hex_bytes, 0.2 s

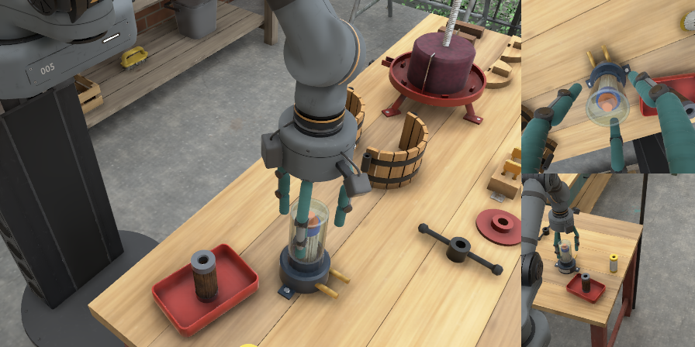R 74 583 508, 0 100 0, -29 0 -96, 86. Base. Camera 1465, 0 68 73, 100 0 0

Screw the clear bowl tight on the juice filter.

800800800800800800385800800800
